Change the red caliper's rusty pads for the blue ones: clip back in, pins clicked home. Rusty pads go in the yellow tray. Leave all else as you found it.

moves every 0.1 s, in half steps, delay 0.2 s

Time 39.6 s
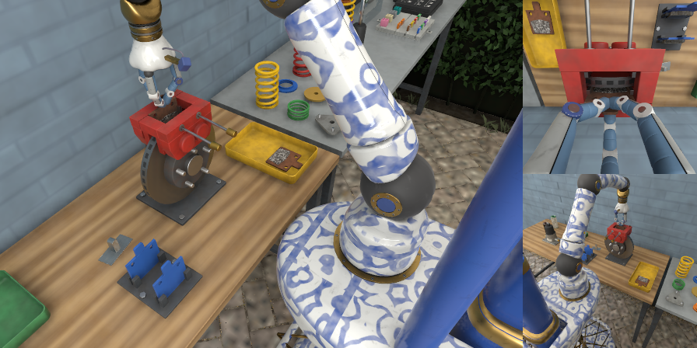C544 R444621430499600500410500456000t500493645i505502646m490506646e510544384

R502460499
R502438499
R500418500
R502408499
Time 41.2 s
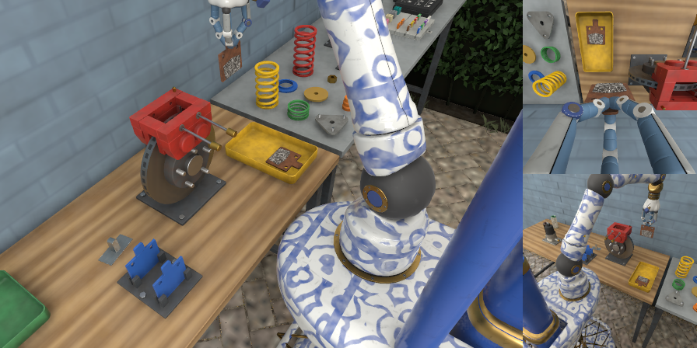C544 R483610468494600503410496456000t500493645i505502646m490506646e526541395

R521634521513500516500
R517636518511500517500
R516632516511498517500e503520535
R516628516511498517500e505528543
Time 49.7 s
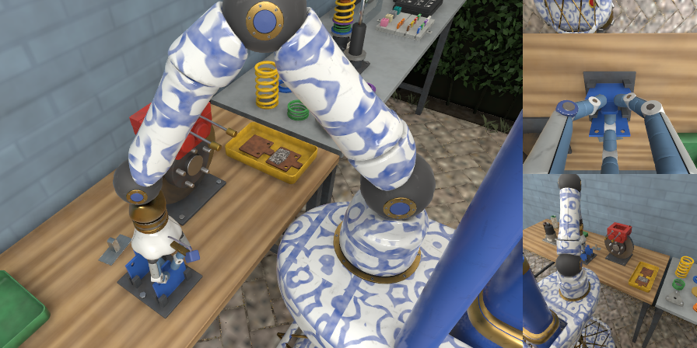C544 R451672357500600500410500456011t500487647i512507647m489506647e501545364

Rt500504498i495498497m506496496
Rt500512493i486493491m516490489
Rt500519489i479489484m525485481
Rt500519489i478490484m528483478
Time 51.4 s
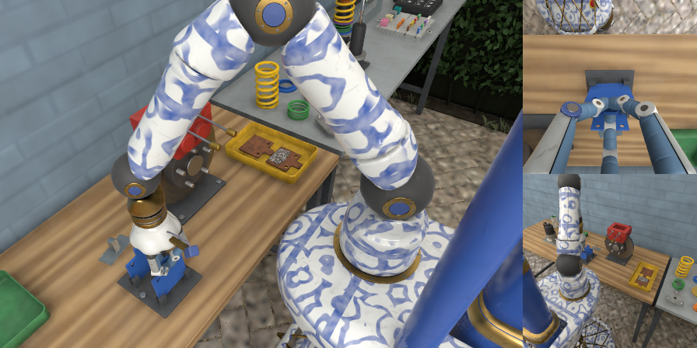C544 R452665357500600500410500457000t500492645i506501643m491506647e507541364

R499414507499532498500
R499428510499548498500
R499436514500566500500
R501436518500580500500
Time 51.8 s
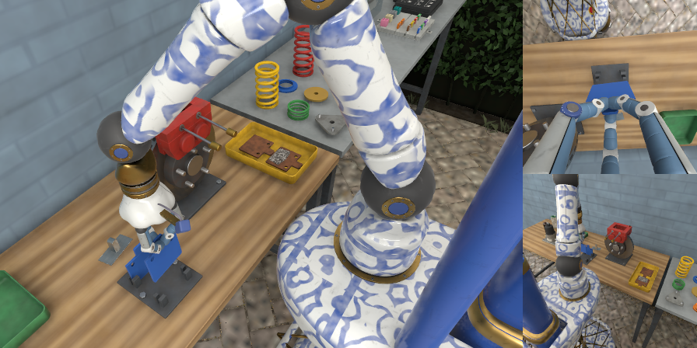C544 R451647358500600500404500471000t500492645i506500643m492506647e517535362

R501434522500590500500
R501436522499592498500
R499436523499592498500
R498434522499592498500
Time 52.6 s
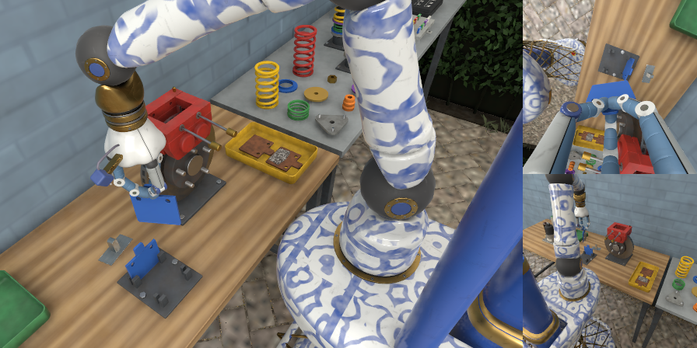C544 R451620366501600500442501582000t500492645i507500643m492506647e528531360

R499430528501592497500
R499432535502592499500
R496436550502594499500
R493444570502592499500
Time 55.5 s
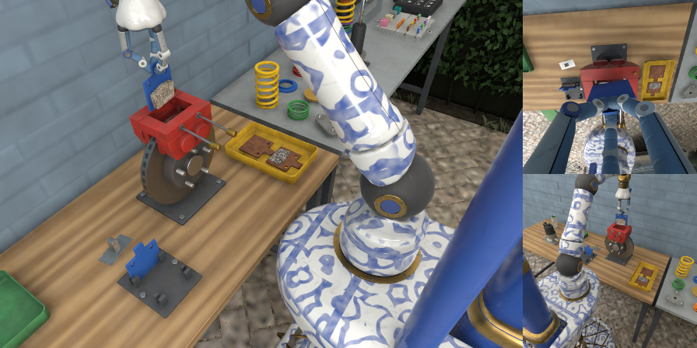C544 R444601430502600498594499535000t500492645i507500643m492507646e506545381

R496520502
R494522506500504500500
R492526507
R495528503
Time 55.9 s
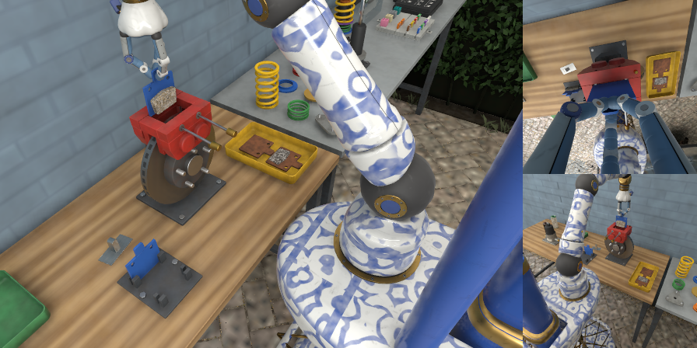C544 R443606431502600497596499527000t500492645i507500643m492507646e505546382

R498530501
R498534501499500498500
R498540501
R500548500499500498500t500513492i484494489m520487485
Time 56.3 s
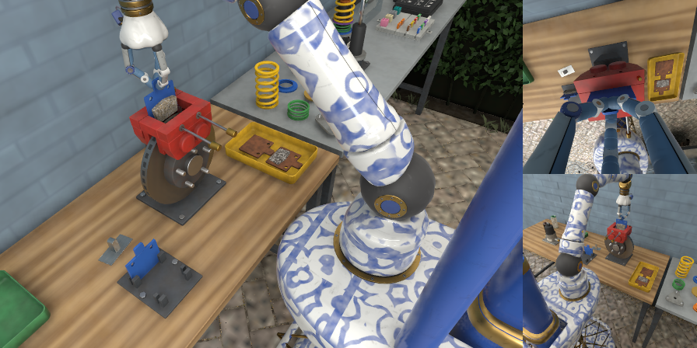C544 R442613432503600496596498527000t500492645i507500643m492507646e503547382

R500542500499500498500t500504498i494498497m507495496
R500530500t500499500i501500500m499500500
R500514500t500499500i501501500m499500500
Rt500498499i501501499m499500499
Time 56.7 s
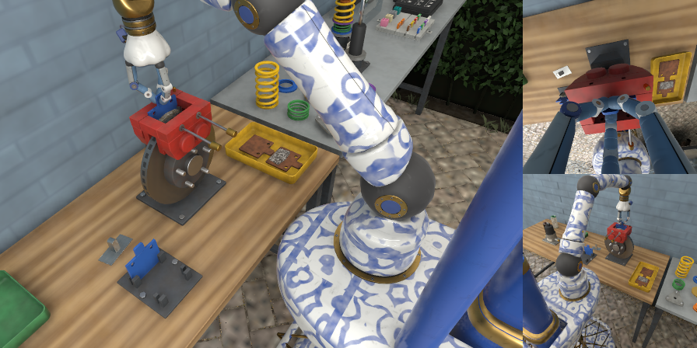C544 R442621432504600496596497527003t500491645i507501644m491508647e502549383

Rt500498499i502501499m499501499
Rt500495500i505504501m494503499
Rt500492501i510508502m491504499
Rt500492502i508508503m492502500
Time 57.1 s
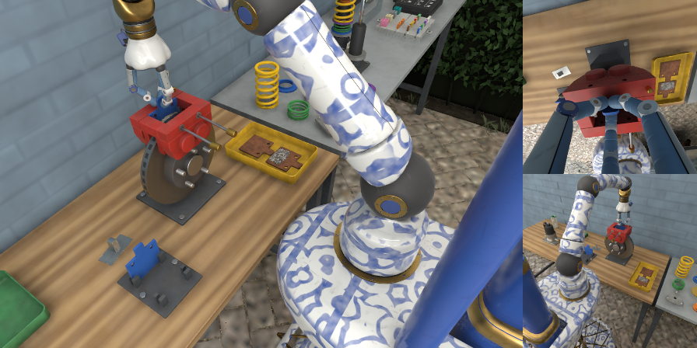C544 R442622431504600496596497527009t500488645i510502643m489509646e502549382

Rm496501500
Rt500497501
R500490500m500499500
R500476500
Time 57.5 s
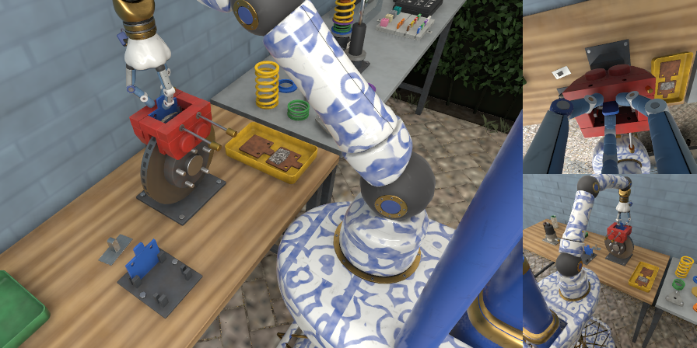C544 R442622431504600496596497527025t500480647i518509646m482511646e502549382

R502454499500498500500
R501438493500494500500i500501501
R499448469499474498500
R495468441497452499500
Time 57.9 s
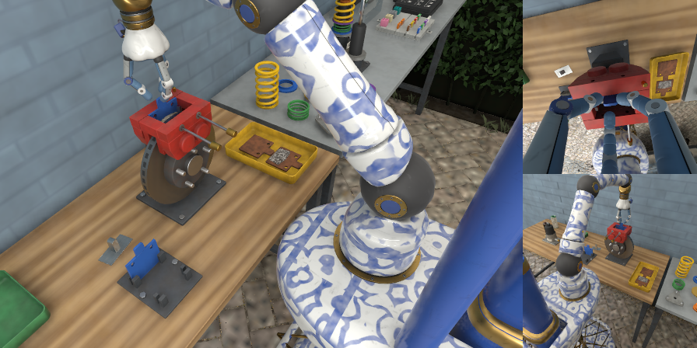C544 R442613431504600496596498528026t500479647i518510646m482510646e503548382

R491486418497430499500
R490496403497416499500
R490502396499410498500
R491502393497410499500
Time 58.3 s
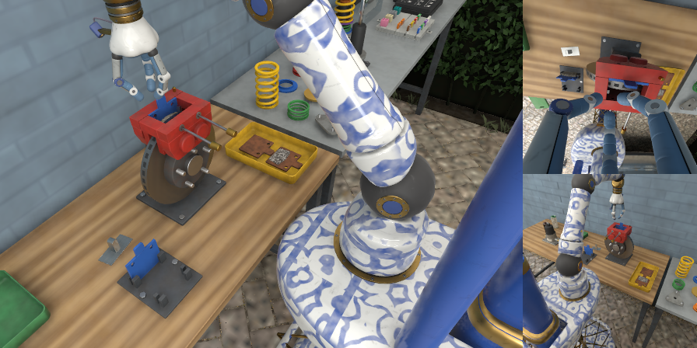C544 R441609416506600497573498568026t500479647i518511647m482510646e507543376

R492502395497410499500
R491506397497408499500
R489514406497408499500
R490522416497408499500
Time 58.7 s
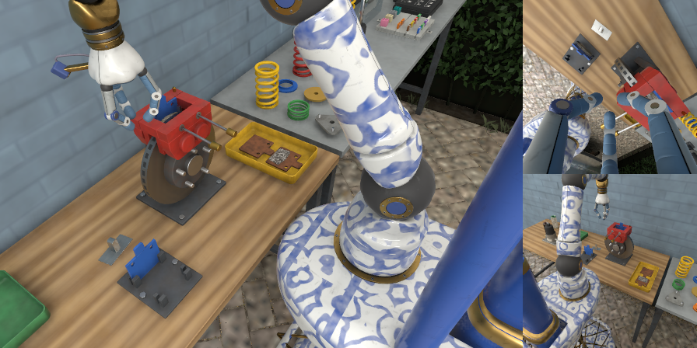C544 R439610394507600500516499599026t500479647i518511647m482510646e511538368

R494534430496410500500
R495544441496410500500
R495554453496408500500
R495562462496408502500
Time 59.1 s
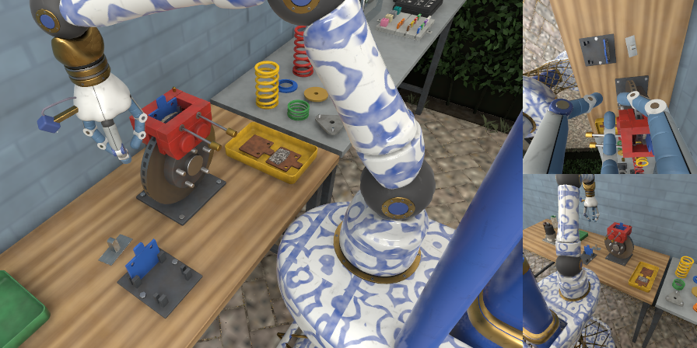C544 R437617379506600503453500588026t500479647i518511647m482510646e512538365

R495572471496408502500
R496578480496410502500
R496580484496410500500
R497582486496408500500
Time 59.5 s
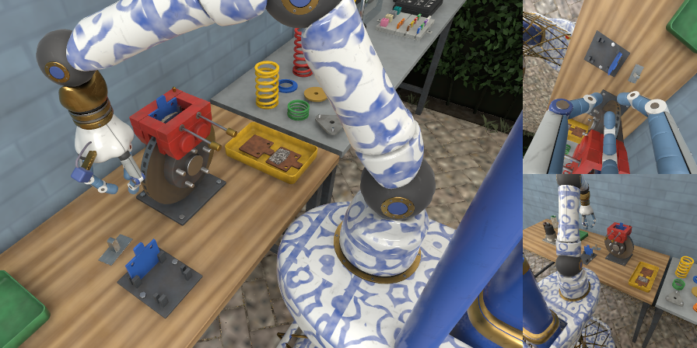C544 R436631372503600503408501540026t500479647i518511647m482510646e510539366

R497582486496408502500
R497584486496412502500
R498580488496432502500
R498574492496454502500
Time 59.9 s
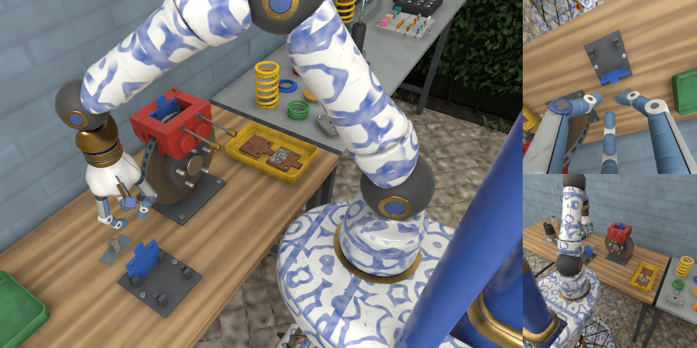C544 R436649369501600501403501476026t500479647i518511647m482510646e504543370

R500556496498476501500
R500534500
R500514500
R503504501
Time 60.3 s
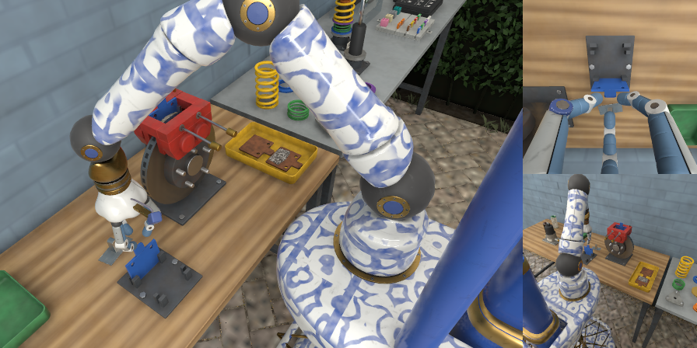C544 R435661368500600500410500456026t500479647i518511647m482510646e499548373

hold
hold
R500500500
hold
hold
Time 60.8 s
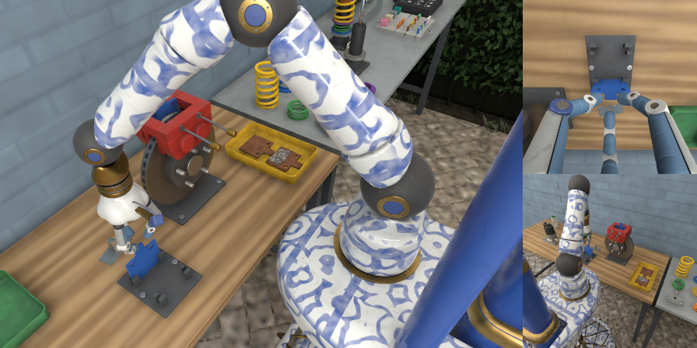C544 R436661368500600500410500456026t500479647i518511647m482510646e499548373

hold
R498510501
R496522500
R496536500
R496542500t500503500i497498500m502500501
R498538501t500505500i495497500m503498501
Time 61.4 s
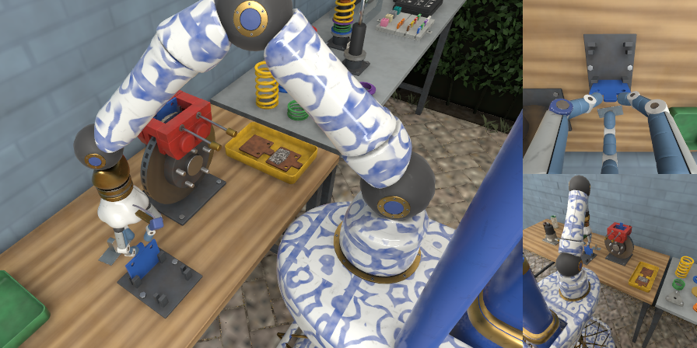C544 R435666368500600500410500456026t500479647i518511647m482510646e497550373

R500528500t500505500m504498501
R500516500t500505500i495497500m505497500
Rt500505500i495497500m506497500
Rt500505500i495497500m506497500
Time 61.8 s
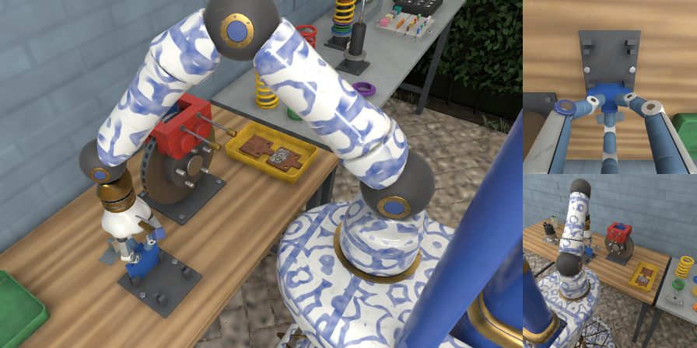C544 R435672368500600500410500456016t500485647i513508647m485508647e493553374

Rt500505499i494497499m506497499
Rt500506500i494497499m502499499
Rt500500499i494497499
Rt500507496i490495494m512493493
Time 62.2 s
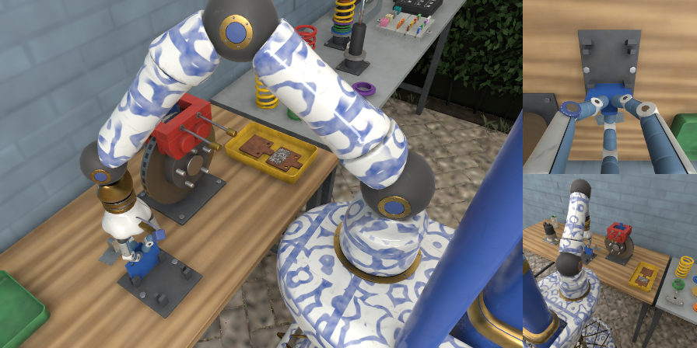C544 R435672368500600500410500456006t500490647i509505647m489507648e493553374

Rt500514492i482490487m523486485
Rt500520488i476488480m530483477
Ri476488480m528484479
R502496499
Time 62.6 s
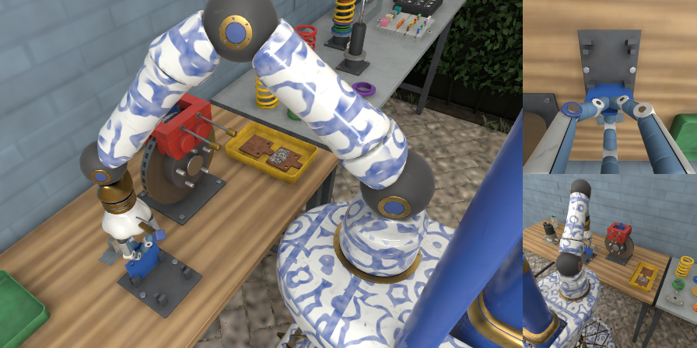C544 R435672368500600500410500456000t500493645i505502645m490506647e493553374

R502486499
R500474500
R500450500i476488481
R500426500
R503408501
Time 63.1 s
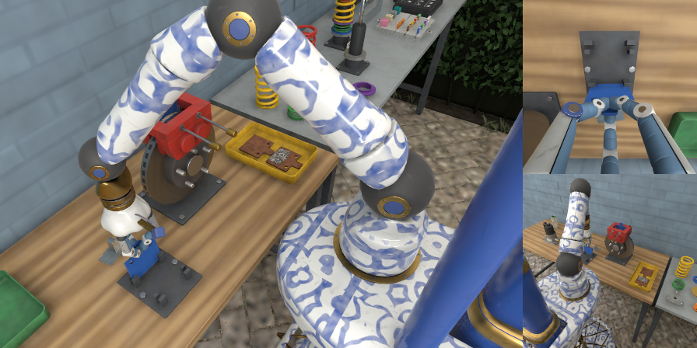C544 R435667368500600500410500456000t500493645i505502645m490506647e496551373

R502400504500500500500m527483479
R501394506500502500500
R504388511
R504378516501502502500
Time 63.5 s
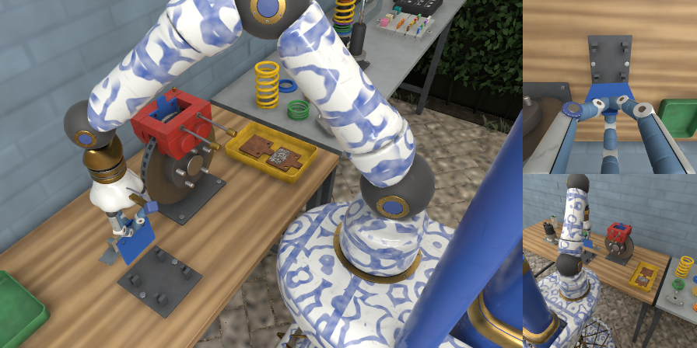C544 R435647368500600500410500457000t500493645i506501645m491506647e505543372

R506372519501502502500
R507368521501502502500
R506368524
R509372534500502500500
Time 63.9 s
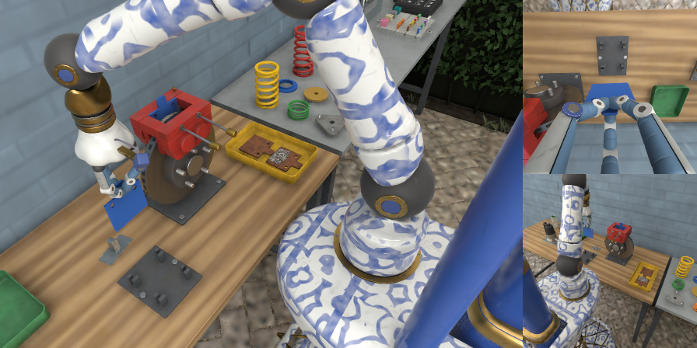C544 R436622372498600501409498458000t500493645i506501645m491506647e515537370

R514384547500504500500
R525416578
R535452604501502502500
R540480622
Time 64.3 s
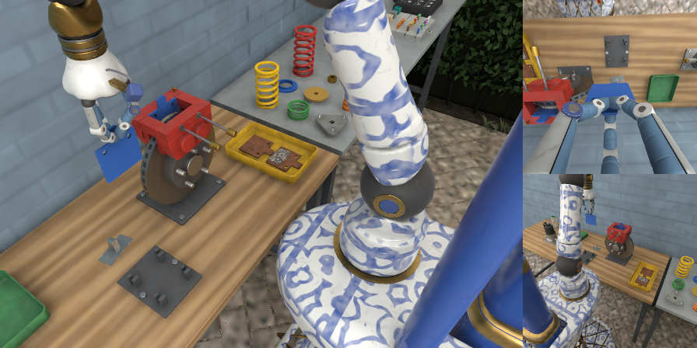C544 R439599382497600501409498460000t500493645i506501645m491506647e521534371

R544496624
R541504624502500499500
R540506617
R534504600
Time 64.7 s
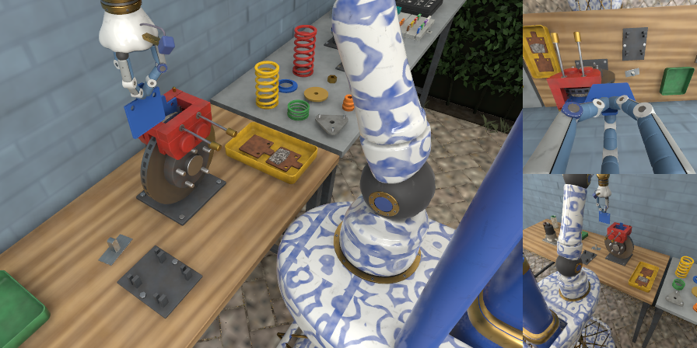C544 R447597407496600501408497460000t500493645i506501645m491506647e524534376

R527506579
R516512546
R507516521
R502510504
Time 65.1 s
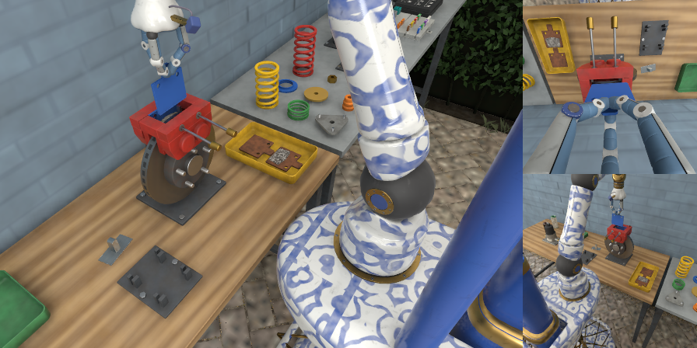C544 R453599424497600501408497460000t500493645i506501645m491506647e524536382

hold
hold
R500498500
hold
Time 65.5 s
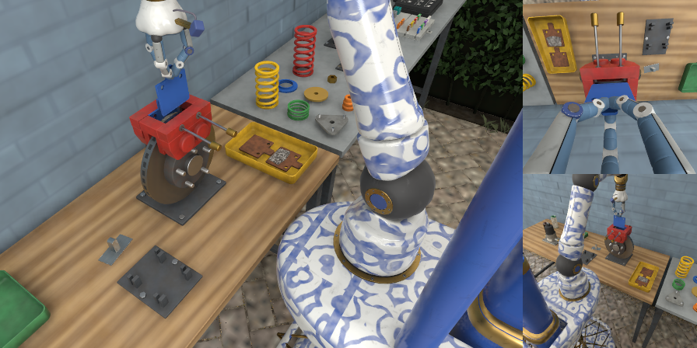C544 R453601425497600501408497460000t500493645i506501645m491506647e524536382

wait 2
R499504498500502500500
R498514496501502497500
R500520496
R503522496
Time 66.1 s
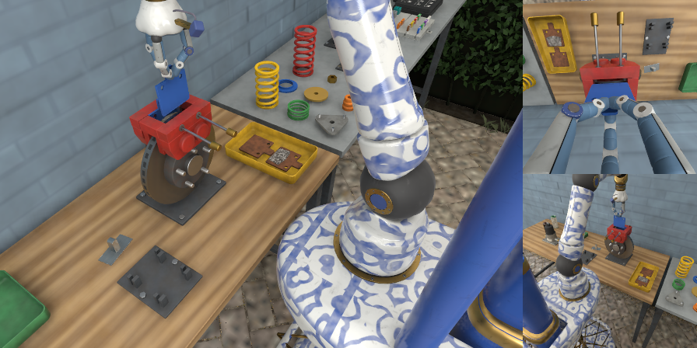C544 R453602425497600501408498461000t500493645i506501645m491506647e524536382

R506522494
R509522495
R507524496
R504526498501500502500
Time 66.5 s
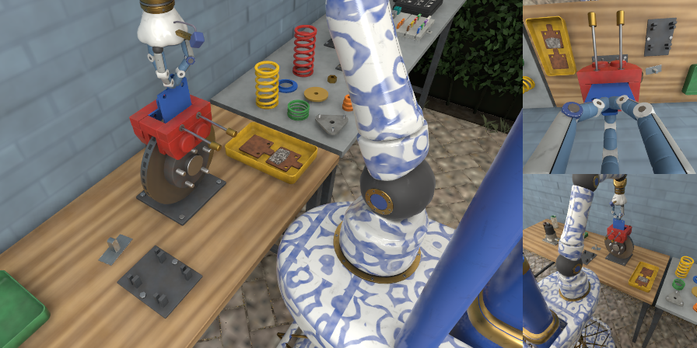C544 R453607424498600502408499461000t500493645i506501645m491506647e524535382

R502530499
R502534499501500502500
R500540500
R500542500502500504500t500514492i481491487m521487486
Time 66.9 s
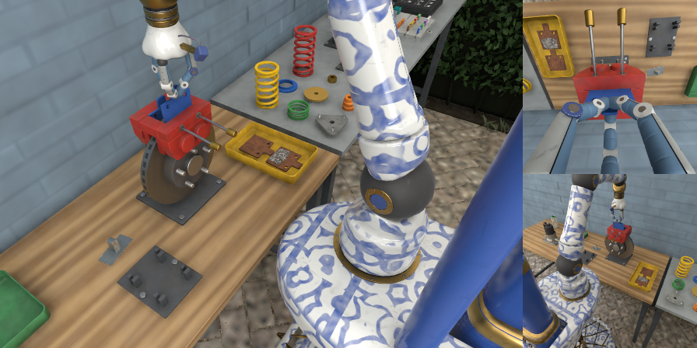C544 R454613423497600502408498461000t500493645i506501645m491506647e525535382

R500536500t500505497i493497496m508495496
R500526500t500499500i501500500m499500500
R500512500t500499500i501501500m499500500
Rt500498499i501501499m499501499
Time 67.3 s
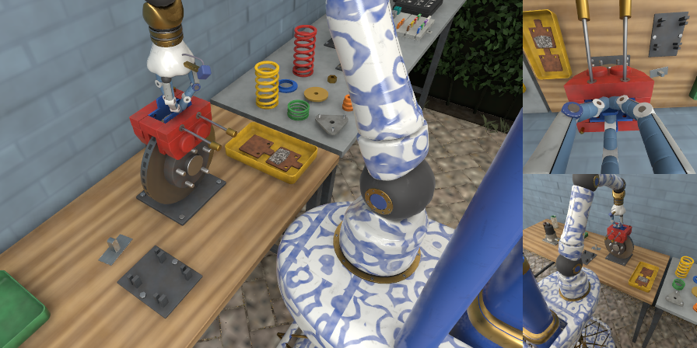C544 R454621423496600503408497461002t500492646i506502646m490507648e524536382

R500502500t500498500i502501500m499501499
R500502500t500494500i506504500m496502499
Rt500489501i511508501m492504499
Rt500487502i512509501m493503500
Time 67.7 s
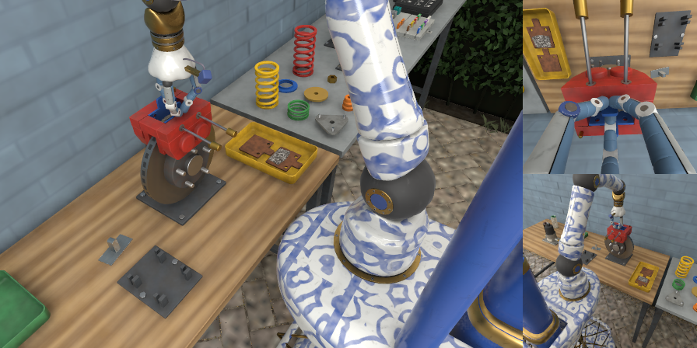C544 R454622423496600503408497461006t500490645i508502645m488508647e524536382

Rt500488502i511509501m496501500
R500500500t500490501i509507501m499500500
R500492500t500492501i506505501
R500480500t500501500i499499500m504498499
